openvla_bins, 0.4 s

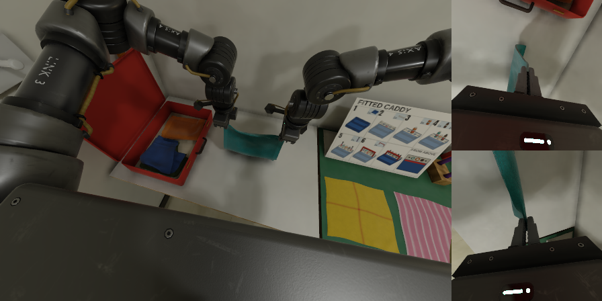R 217 -54 589, 4 31 95, 27 -92 29, 6. L 1 -106 621, 7 31 95, 27 -92 28, 3. Base. Head 10 58. Camera 1499, 0 -53 -85

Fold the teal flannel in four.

121 161 139 124 127 128 16 122 161 139 123 127 129 2 128 128 128 128 128
